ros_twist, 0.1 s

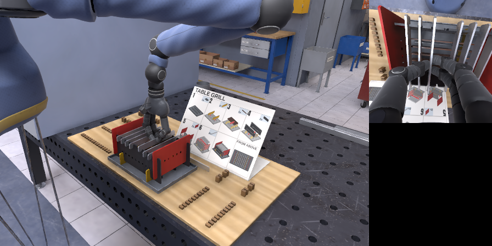R 510 -331 169, 0 0 -100, 33 95 0, 0, tips 0 -11 176, 15 11 178, -15 10 178. Base. Camera -388 -810 725, 83 34 -44, 38 -92 2

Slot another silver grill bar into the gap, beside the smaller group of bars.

twist: {linear: {x: 0.003, y: 0.004, z: -0.031}, angular: {x: 0.00, y: 0.00, z: 0.00}}
gripper: {position: 0.000}
thumb: {thumb_x: 0.000, thumb_y: 0.000, thumb_z: 0.000}
index: {index_x: 0.000, index_y: 0.000, index_z: 0.000}
middle: {middle_x: 0.000, middle_y: 0.000, middle_z: 0.000}
cmd_vel: {linear: {x: 0.000, y: 0.000}, angular: {z: 0.00}}
